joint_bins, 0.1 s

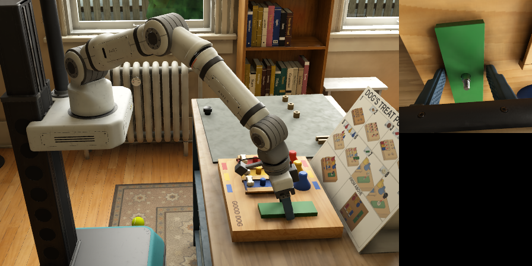R joints 43 62 63 15 46 -54, 610 -467 53, 27 2 -96, -4 100 1, 59. Torso joints 497. Base. Camera 364 -1428 751, 2 89 -45, 100 -2 0

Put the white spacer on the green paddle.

128 126 129 128 129 129 137 128 128 128 128
